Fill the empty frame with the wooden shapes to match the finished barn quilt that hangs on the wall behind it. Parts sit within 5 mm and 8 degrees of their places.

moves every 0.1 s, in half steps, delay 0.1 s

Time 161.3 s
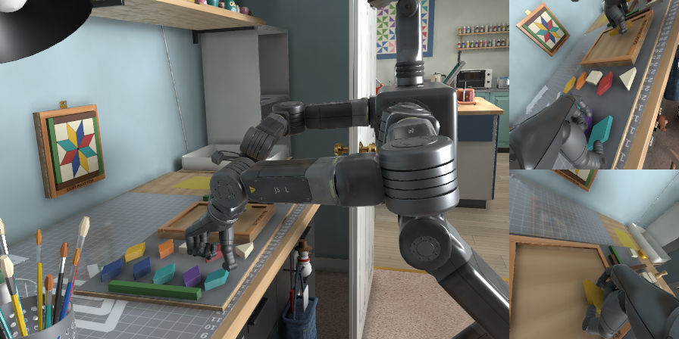C513 R481600549497600498452500588018t517524607i517569608m506545563r490543556l478542551e524544600 L476601462500600500561500421029t516484607i516422607m506456574r490460566l479461560e552542399

L501506503
L501510503
L501510503
L501508503
L501510503
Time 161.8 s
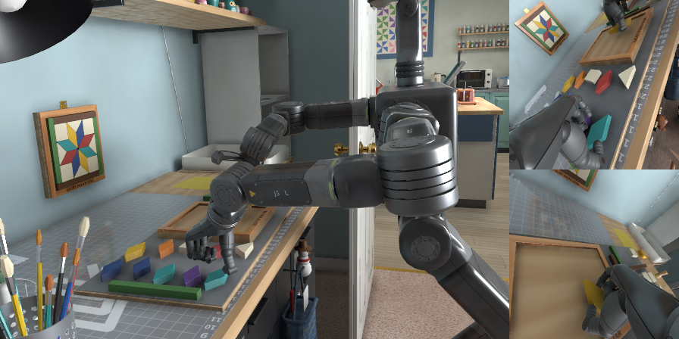C513 R481600549497600498452500588018t517524607i517569608m506545563r490543556l478542551e524544600 L476603462500600500561500421029t516484607i516422607m506456574r490460566l479461560e552542400

L501510503
L501510503
L501510503
L501510503
L501510503
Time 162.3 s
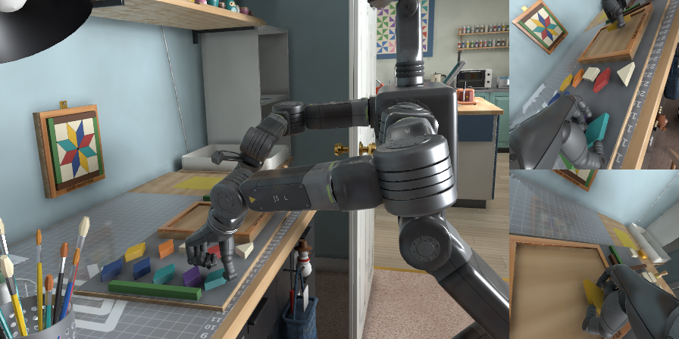C513 R481600549497600498452500588018t517524607i517569608m506545563r490543556l478542551e524544600 L476607462500600500561500421029t516484607i516422607m506456574r490460566l479461560e551542400

L501510503
L502510501
L502510501
L502510501
L501510503
